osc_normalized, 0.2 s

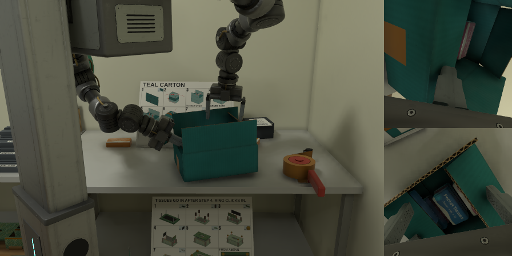R 540 20 182, 2 10 -99, 57 -82 -7, 110. L 371 49 112, 70 -52 -50, 40 -30 87, 0. Base. Camera -384 -771 517, 66 69 -30, 72 -69 -1

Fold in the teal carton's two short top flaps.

[-0.137, 0.009, -0.081, 0.018, -0.012, 0.308, -0.99, 0.000, 0.000, 0.000, 0.000, 0.000, 0.000, 0.99, 0.000, 0.000, 0.000]
